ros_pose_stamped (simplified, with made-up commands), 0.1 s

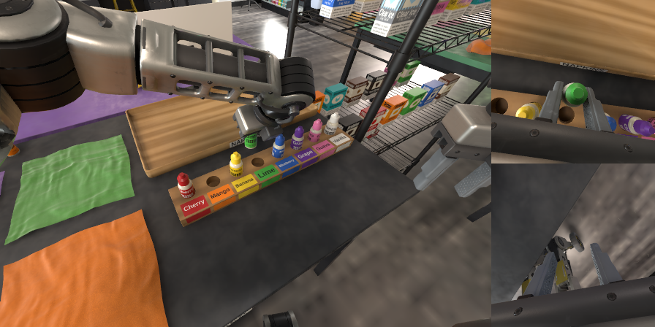R 266 -338 167, 0 0 -100, -35 -94 0, 49. L 505 -78 107, 55 18 -82, 32 -95 0, 29. Base. Head -8 48. Camera 118 -11 428, 66 -9 -74, -14 -99 0
right_pose: {position: {x: 0.2663, y: -0.3379, z: 0.1673}, orientation: {x: -0.984, y: 0.176, z: -0.002, w: 0.000}}
right_gripper: {position: 0.0490}
left_pose: {position: {x: 0.5049, y: -0.0777, z: 0.1074}, orientation: {x: -0.941, y: -0.155, z: -0.298, w: 0.048}}
left_gripper: {position: 0.0288}
base: {forward: 0.0000, left: 0.0000, turn_left: 0.000}
head: {pan: -0.138, tilt: 0.837}

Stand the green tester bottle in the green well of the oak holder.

right_pose: {position: {x: 0.2662, y: -0.3379, z: 0.1674}, orientation: {x: -0.984, y: 0.176, z: -0.002, w: 0.000}}
left_pose: {position: {x: 0.4814, y: -0.0876, z: 0.1044}, orientation: {x: -0.941, y: -0.155, z: -0.297, w: 0.048}}
left_gripper: {position: 0.0230}
base: {forward: 0.0000, left: 0.0000, turn_left: -0.001}
head: {pan: -0.141, tilt: 0.835}
